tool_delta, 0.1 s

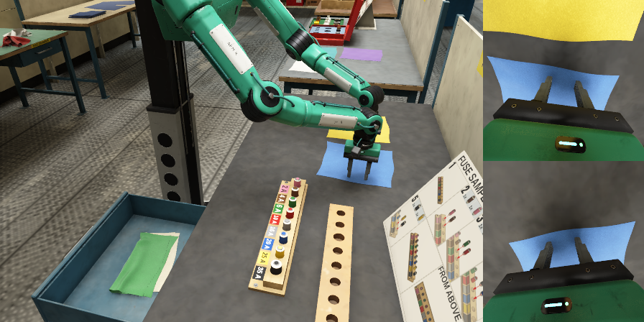R 384 737 1047, 0 100 0, -94 0 35, 45. L 453 736 1234, 1 100 0, 93 -1 -36, 46. Base. Camera 1555, -1 54 84, 100 3 0

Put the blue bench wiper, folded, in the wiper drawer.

R500500501 L501500501 B500500500
